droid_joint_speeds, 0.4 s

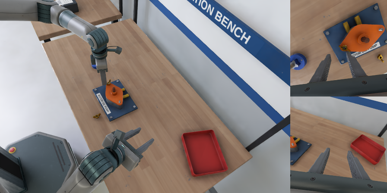R joints 2 39 21 123 -124 75 -8, 590 -438 189, 78 25 -57, 30 -95 0, 55. L joints 69 11 -78 88 -111 96 55, 599 -25 86, 0 0 -100, -31 -95 0, 49. Torso joints 811. Camera 384 -684 910, 35 46 -82, 86 -51 8

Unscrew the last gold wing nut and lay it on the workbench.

[0.00, 0.00, 0.00, 0.01, -0.01, 0.00, 0.01, 0.57, 0.06, -0.08, 0.01, -0.34, 0.02, -0.07, -0.24, 0.62, 0.000]
